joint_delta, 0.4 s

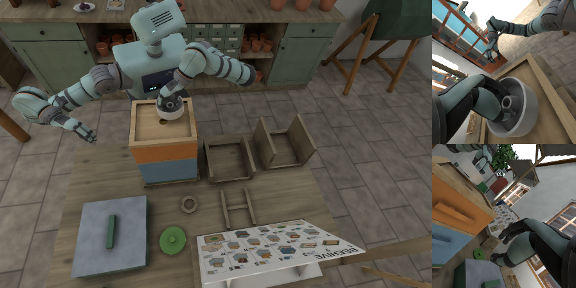R joints 2 67 59 128 130 -86 20, 399 -362 350, 40 27 -88, 72 50 48, 30, tips 13 18 105, 21 61 105, 5 60 105. L joints 111 38 -43 98 136 -101 34, 417 -62 406, 0 0 -100, -3 100 0, 23, tips 12 -21 104, 20 -57 105, 5 -57 105. Torso joints 140. Base. Camera 969 -227 985, -46 33 -82, 48 87 8

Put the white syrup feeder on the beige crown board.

R500500500500500500500500t500500500i500499501m500501501 L500500500500500500500485t501486496i499507498m500507498 B503484517
